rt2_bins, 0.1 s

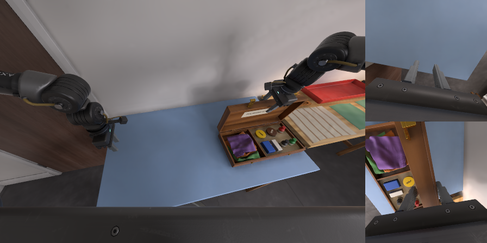R 566 -419 219, 22 5 -97, 95 20 22, 49. L 385 302 152, 0 0 -100, -98 -20 0, 36. Base. Head 0 52. Camera 126 0 647, 62 0 -78, 0 -100 0

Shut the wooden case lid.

0 123 127 128 129 124 128 141 128 128 128 128 128 128 171 128 128 128 128 128
